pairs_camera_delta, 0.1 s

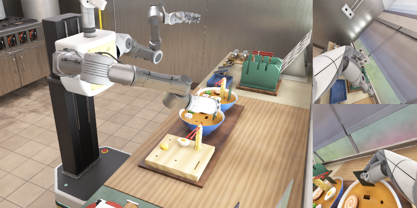R 259 8 1298, 45 13 88, 86 19 -47, 0, tips 18 45 134, 18 58 135, 7 49 68, -11 47 60. L 217 -502 1733, 83 34 -45, -56 40 -73, 104, tips 9 10 133, 25 -112 135, 6 -113 135, -11 -113 131. Base. Camera 762, 0 -89 -46

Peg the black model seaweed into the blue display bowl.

R: position x=-1 y=+5 z=+3 rotation rx=-0.2 ry=+0.5 rz=-0.9 thumb thumb_x=+3 thumb_y=+28 thumb_z=-14 index index_x=+6 index_y=-29 index_z=-15 middle middle_x=+0 middle_y=+0 middle_z=+0 ring ring_x=+0 ring_y=+0 ring_z=+0 | L: position x=+0 y=+0 z=+0 rotation rx=+0.0 ry=+0.0 rz=-0.1 | base forward=+0 left=+0 turn_left=+0.0
